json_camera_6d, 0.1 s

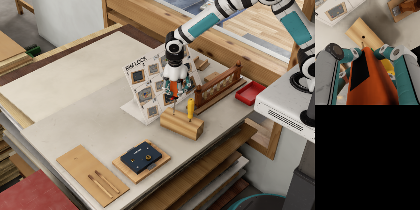R 82 -65 1755, 6 71 70, 76 42 -50, 36, tips 0 -29 147, 27 -7 146, 7 22 143, -11 23 145, -25 -6 145. Base. Camera 1303, 0 -77 -64
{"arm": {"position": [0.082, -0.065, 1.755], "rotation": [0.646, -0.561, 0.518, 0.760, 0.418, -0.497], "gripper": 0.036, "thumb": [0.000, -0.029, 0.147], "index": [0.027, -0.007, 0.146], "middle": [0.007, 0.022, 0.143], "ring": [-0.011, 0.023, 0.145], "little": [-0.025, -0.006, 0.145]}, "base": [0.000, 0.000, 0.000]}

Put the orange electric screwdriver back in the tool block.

{"arm": {"position": [0.083, -0.061, 1.762], "rotation": [0.649, -0.563, 0.511, 0.758, 0.421, -0.499], "gripper": 0.021, "thumb": [0.001, -0.002, 0.132], "index": [-0.006, 0.001, 0.125], "middle": [-0.002, -0.004, 0.127], "ring": [0.004, -0.004, 0.125], "little": [0.005, 0.003, 0.125]}, "base": [0.000, 0.000, 0.000]}
